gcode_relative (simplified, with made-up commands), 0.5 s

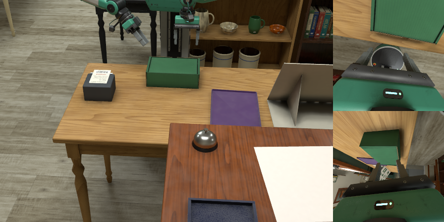R 528 -59 154, 21 66 -72, -96 1 -28, 45. L 454 127 134, 8 0 -100, 10 -100 0, 90. Base. Camera 2154 299 954, -80 -13 -58, -16 99 0

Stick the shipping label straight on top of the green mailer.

T1 G91 G1 X33.5 Y-89.9 Z7.8 A-15.2 B-20.6 C-7.0 S49.9
T2 G91 G1 X92.7 Y58.0 Z7.3 A-1.3 B12.3 C-0.1 S52.7
